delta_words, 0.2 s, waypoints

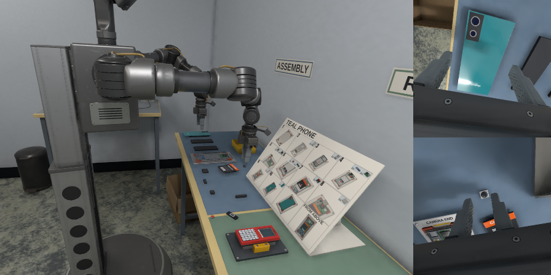R 209 455 958, 0 100 0, 23 0 -97, 28. L -16 436 1357, 0 100 -1, 26 -1 -97, 88. Base. Camera 500, 2 35 93, 100 -6 0

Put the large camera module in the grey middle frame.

R left 1 down 18 near 3 tipaway 0 L right 0 B500500500
